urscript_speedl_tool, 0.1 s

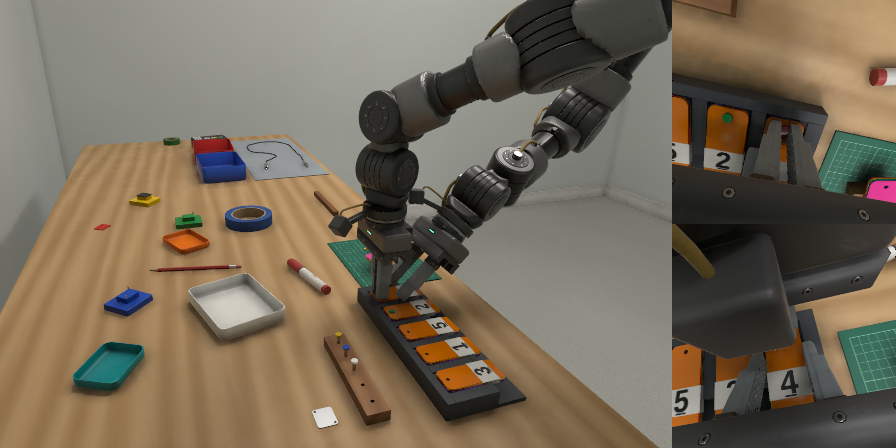R 112 416 742, -65 73 -23, -34 0 94, 38. L 81 416 731, 0 100 0, -33 0 94, 8. Base. Camera 458, 1 38 93, 100 -2 0

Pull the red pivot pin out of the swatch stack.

speedl(in_tool([0.000, 0.000, 0.000, 0.00, 0.00, 0.00]), a=5) # right
rq_move(254) # right
speedl(in_tool([0.000, 0.001, -0.015, 0.00, 0.00, 0.00]), a=5) # left
rq_move(255) # left
set_base([0.000, 0.000, 0.00])
